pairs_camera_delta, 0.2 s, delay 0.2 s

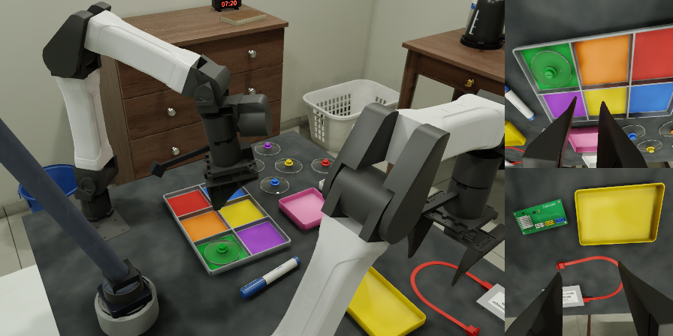R 286 153 710, -2 86 50, -62 -41 67, 75. L -74 65 903, 17 81 56, -15 -54 83, 32. Camera 1415, 1 -84 -55

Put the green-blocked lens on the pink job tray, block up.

L: position x=+0 y=+52 z=-38 rotation rx=+0.7 ry=+8.4 rz=+2.6
